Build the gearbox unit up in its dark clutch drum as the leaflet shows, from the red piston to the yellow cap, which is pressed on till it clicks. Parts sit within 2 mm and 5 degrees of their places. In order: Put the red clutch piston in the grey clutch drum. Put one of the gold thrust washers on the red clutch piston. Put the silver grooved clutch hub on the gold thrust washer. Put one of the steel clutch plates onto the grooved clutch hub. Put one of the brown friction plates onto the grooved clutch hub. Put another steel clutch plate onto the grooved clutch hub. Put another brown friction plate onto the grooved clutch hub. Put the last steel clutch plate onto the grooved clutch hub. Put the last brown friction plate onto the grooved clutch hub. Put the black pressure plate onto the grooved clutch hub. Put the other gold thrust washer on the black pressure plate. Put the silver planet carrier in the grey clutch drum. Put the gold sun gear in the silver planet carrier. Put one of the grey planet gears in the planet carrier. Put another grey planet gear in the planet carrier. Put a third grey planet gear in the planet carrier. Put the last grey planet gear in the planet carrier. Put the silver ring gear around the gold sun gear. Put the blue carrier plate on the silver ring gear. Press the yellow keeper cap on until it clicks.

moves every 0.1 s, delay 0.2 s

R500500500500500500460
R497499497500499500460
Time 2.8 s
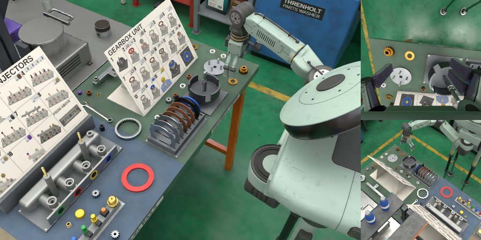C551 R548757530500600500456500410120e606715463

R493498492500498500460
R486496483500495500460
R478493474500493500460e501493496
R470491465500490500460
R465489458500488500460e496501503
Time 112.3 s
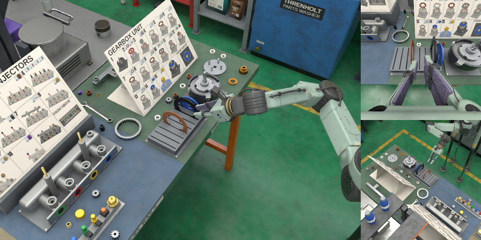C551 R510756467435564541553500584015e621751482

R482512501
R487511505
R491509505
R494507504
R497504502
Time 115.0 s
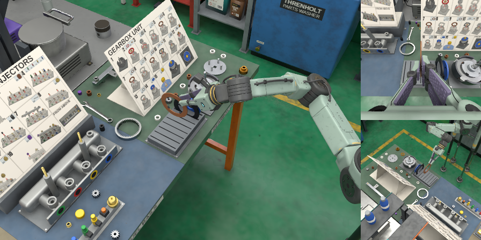C551 R499734468436564542554498584002e609734479

R506492512518500490500
R509501514522500487500
R510506516524500485500
R510508516525501485500
R511508517525501485500
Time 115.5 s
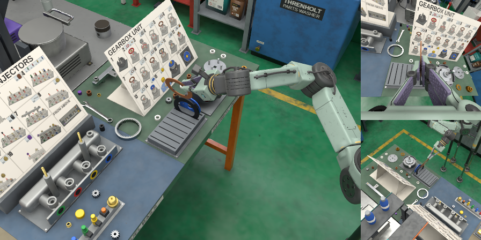C551 R502726473448559562550463578002e609721476

R511508517525500484500
R513511520525500484500
R515514524525500484500e510483495
R518518529525500484500
R519520531524501485500
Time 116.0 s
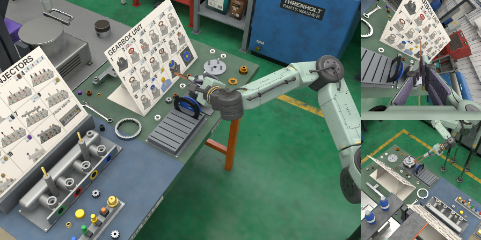C551 R509732483463536585531418548002e612711473

R520521532523501485500e511502504
R519521531521500486500e511510507
R515521524517500489500e507509506
R510521515512500493500
R505528508506500496500
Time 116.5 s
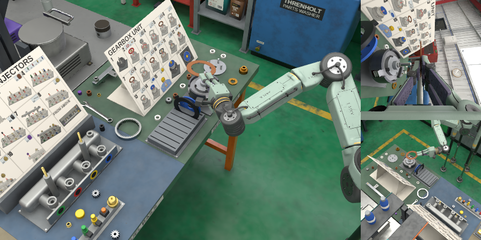C551 R519743500470506595505400508002e618712474

R502534503
R500528501
R500518500
R500508500
hold
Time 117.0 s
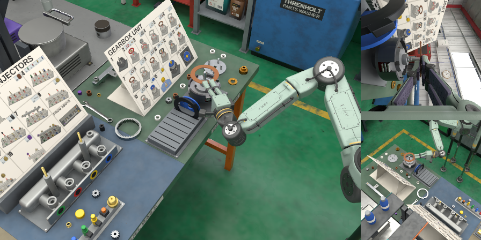C551 R521757503470500595500400500002e615717476

hold
hold
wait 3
R501502500498500499500
R501505500495501499500
R500508500494501499500
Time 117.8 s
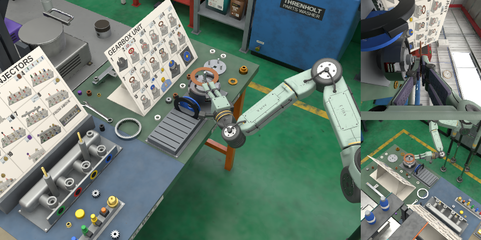C551 R521759503470501595500400501002e615719476

R500510500494500499500
R501512500
R501511500
R500510500
R499508501
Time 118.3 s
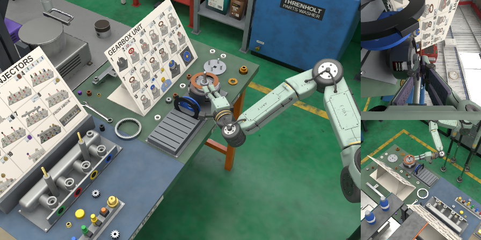C551 R522764503470510595498400510002e616721477

R500505500
hold
R500500500
hold
hold
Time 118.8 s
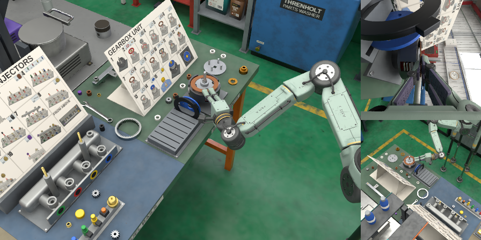C551 R521767503470510595498400510002e615723478

hold
R500500500500500500510
R500500500500500500506
hold
hold
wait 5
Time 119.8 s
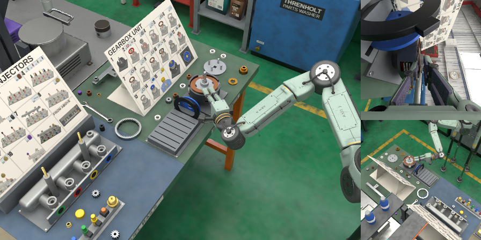C551 R521767503470510595498400510012e615723478

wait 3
R502500494
R503500487
R504499481
R505499477
R506500473499500500500
R506499473497500502505
R505497479493501505500
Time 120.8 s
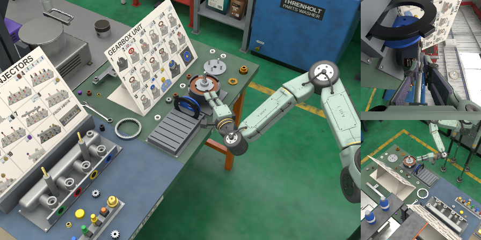C551 R523767494470510595498401510012e612722477

R504496485488501508500
R503494493482501511500
R501492500479501514500e524499504
R500491501476501516500e528500504
R500490501476501516500
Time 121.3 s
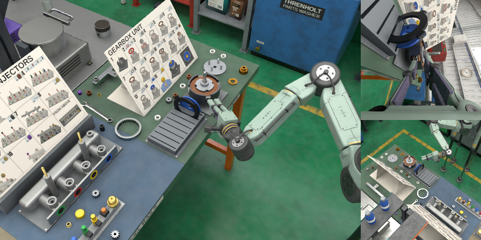C551 R526765485469523592510404527017e616725479

R500491501475501517500
R500491501475501517500
R500490501475501517500
R500490501476501517500
R500490501476501517500
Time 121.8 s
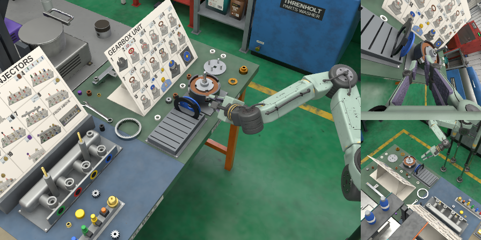C551 R526760486459552575538435566017e631732481

R500491501477501516500
R500491501479500515500
R499492500481500513500
R500495500487500508500
R500497500493500505500
